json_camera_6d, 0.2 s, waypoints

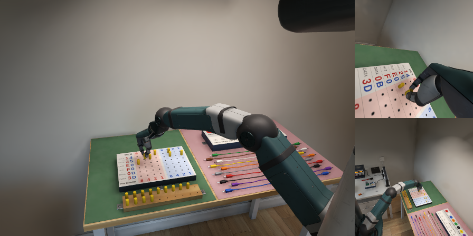R -137 150 1038, -2 89 45, -70 -34 63, 0, tips 15 36 124, 16 58 125, 7 45 62. Camera 692, 3 -89 -45
{"arm": {"position": [-0.137, 0.150, 1.038], "rotation": [-0.714, 0.300, -0.632, -0.699, -0.335, 0.631], "gripper": 0.000, "thumb": [0.015, 0.036, 0.124], "index": [0.016, 0.058, 0.125], "middle": [0.007, 0.045, 0.062]}}

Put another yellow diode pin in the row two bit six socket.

{"arm": {"position": [-0.139, 0.156, 1.046], "rotation": [-0.716, 0.297, -0.631, -0.697, -0.343, 0.630], "gripper": 0.000, "thumb": [0.016, 0.048, 0.119], "index": [0.018, 0.045, 0.120], "middle": [0.007, 0.044, 0.063]}}
